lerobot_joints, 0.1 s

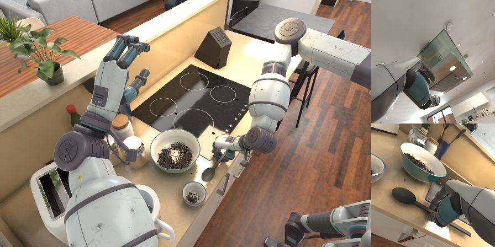R joints 104 21 -121 126 -145 85 -60, 520 43 15, 5 -3 -100, 100 -4 5, 8, tips 21 43 153, 29 71 154, 5 71 154. L joints 82 64 -57 91 20 53 84, 688 262 564, 20 -98 -10, -3 9 -100, 46, tips 21 -24 153, 30 -91 154, 6 -92 154. Torso joints 542. Camera 328 578 861, 39 -54 -75, -81 -59 0
{"right_j1.pos": 103.7, "right_j2.pos": 20.9, "right_j3.pos": -120.7, "right_j4.pos": 125.5, "right_j5.pos": -144.7, "right_j6.pos": 84.8, "right_j7.pos": -59.6, "right_grip.pos": 7, "right_thumb_x.pos": 20.9, "right_thumb_y.pos": 42.7, "right_thumb_z.pos": 152.6, "right_index_x.pos": 29.0, "right_index_y.pos": 70.8, "right_index_z.pos": 154.1, "right_middle_x.pos": 4.9, "right_middle_y.pos": 71.1, "right_middle_z.pos": 154.4, "left_j1.pos": 82.0, "left_j2.pos": 64.4, "left_j3.pos": -57.4, "left_j4.pos": 91.2, "left_j5.pos": 20.4, "left_j6.pos": 53.3, "left_j7.pos": 84.3, "left_grip.pos": 39, "left_thumb_x.pos": 20.9, "left_thumb_y.pos": -24.5, "left_thumb_z.pos": 152.9, "left_index_x.pos": 29.9, "left_index_y.pos": -90.9, "left_index_z.pos": 154.4, "left_middle_x.pos": 6.1, "left_middle_y.pos": -91.5, "left_middle_z.pos": 154.4, "t1.pos": 541.7}

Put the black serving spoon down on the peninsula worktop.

{"right_j1.pos": 103.8, "right_j2.pos": 20.9, "right_j3.pos": -120.7, "right_j4.pos": 125.5, "right_j5.pos": -144.8, "right_j6.pos": 84.8, "right_j7.pos": -59.6, "right_grip.pos": 0, "right_thumb_x.pos": 20.9, "right_thumb_y.pos": 41.7, "right_thumb_z.pos": 152.6, "right_index_x.pos": 29.0, "right_index_y.pos": 71.8, "right_index_z.pos": 154.0, "right_middle_x.pos": 4.9, "right_middle_y.pos": 72.1, "right_middle_z.pos": 154.4, "left_j1.pos": 82.0, "left_j2.pos": 64.4, "left_j3.pos": -57.4, "left_j4.pos": 91.2, "left_j5.pos": 20.4, "left_j6.pos": 53.2, "left_j7.pos": 84.3, "left_grip.pos": 39, "left_thumb_x.pos": 21.0, "left_thumb_y.pos": -24.3, "left_thumb_z.pos": 152.9, "left_index_x.pos": 30.2, "left_index_y.pos": -90.5, "left_index_z.pos": 154.3, "left_middle_x.pos": 5.5, "left_middle_y.pos": -90.7, "left_middle_z.pos": 154.3, "t1.pos": 541.7}
